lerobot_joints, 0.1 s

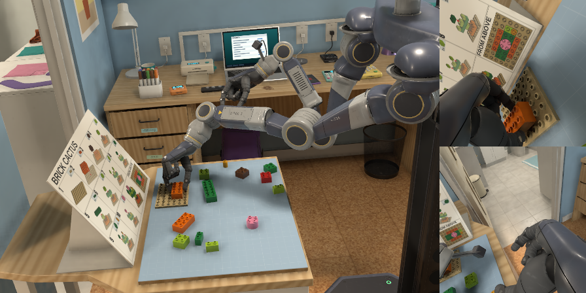R joints 3 24 19 126 17 -101 45, 486 -237 1031, 42 61 -68, 76 -64 -11, 36, tips 15 12 125, 15 82 125, 6 44 74, -10 40 66, -22 39 60. L joints -34 68 3 17 -50 -70 35, 673 -15 867, 1 52 -86, -100 -2 -2, 17, tips 12 -23 124, 15 -67 125, 6 -45 63, -10 -43 56, -22 -42 51. Torso joints 571. Base. Camera 518 1196 1606, 1 -89 -45, -100 3 -8
{"right_j1.pos": 3.5, "right_j2.pos": 24.3, "right_j3.pos": 19.4, "right_j4.pos": 125.6, "right_j5.pos": 17.3, "right_j6.pos": -100.8, "right_j7.pos": 45.3, "right_grip.pos": 38, "right_thumb_x.pos": 15.2, "right_thumb_y.pos": 11.5, "right_thumb_z.pos": 124.6, "right_index_x.pos": 15.2, "right_index_y.pos": 81.9, "right_index_z.pos": 125.5, "right_middle_x.pos": 5.9, "right_middle_y.pos": 43.6, "right_middle_z.pos": 74.3, "right_ring_x.pos": -10.2, "right_ring_y.pos": 40.5, "right_ring_z.pos": 65.9, "right_little_x.pos": -21.6, "right_little_y.pos": 39.1, "right_little_z.pos": 59.8, "left_j1.pos": -34.4, "left_j2.pos": 67.9, "left_j3.pos": 2.9, "left_j4.pos": 16.6, "left_j5.pos": -49.9, "left_j6.pos": -70.0, "left_j7.pos": 35.4, "left_grip.pos": 18, "left_thumb_x.pos": 11.7, "left_thumb_y.pos": -23.4, "left_thumb_z.pos": 124.1, "left_index_x.pos": 15.1, "left_index_y.pos": -66.6, "left_index_z.pos": 125.4, "left_middle_x.pos": 6.5, "left_middle_y.pos": -44.7, "left_middle_z.pos": 62.8, "left_ring_x.pos": -10.2, "left_ring_y.pos": -43.0, "left_ring_z.pos": 56.0, "left_little_x.pos": -22.0, "left_little_y.pos": -42.2, "left_little_z.pos": 51.0, "t1.pos": 570.7, "forward.pos": 0.0, "left.pos": 0.0, "turn_left.pos": 0.0}

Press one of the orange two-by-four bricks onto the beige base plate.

{"right_j1.pos": -2.1, "right_j2.pos": 18.0, "right_j3.pos": 15.5, "right_j4.pos": 127.7, "right_j5.pos": 10.5, "right_j6.pos": -95.2, "right_j7.pos": 49.0, "right_grip.pos": 38, "right_thumb_x.pos": 15.2, "right_thumb_y.pos": 11.8, "right_thumb_z.pos": 124.6, "right_index_x.pos": 15.5, "right_index_y.pos": 81.4, "right_index_z.pos": 125.4, "right_middle_x.pos": 5.9, "right_middle_y.pos": 43.6, "right_middle_z.pos": 74.2, "right_ring_x.pos": -10.2, "right_ring_y.pos": 39.8, "right_ring_z.pos": 66.0, "right_little_x.pos": -20.8, "right_little_y.pos": 38.7, "right_little_z.pos": 59.4, "left_j1.pos": -34.5, "left_j2.pos": 67.5, "left_j3.pos": 3.2, "left_j4.pos": 20.2, "left_j5.pos": -49.3, "left_j6.pos": -71.9, "left_j7.pos": 32.7, "left_grip.pos": 21, "left_thumb_x.pos": 11.7, "left_thumb_y.pos": -21.0, "left_thumb_z.pos": 124.1, "left_index_x.pos": 15.1, "left_index_y.pos": -70.6, "left_index_z.pos": 125.4, "left_middle_x.pos": 6.5, "left_middle_y.pos": -44.8, "left_middle_z.pos": 63.1, "left_ring_x.pos": -10.3, "left_ring_y.pos": -43.2, "left_ring_z.pos": 56.2, "left_little_x.pos": -21.4, "left_little_y.pos": -41.9, "left_little_z.pos": 51.2, "t1.pos": 570.7, "forward.pos": 0.0, "left.pos": 0.0, "turn_left.pos": 0.0}
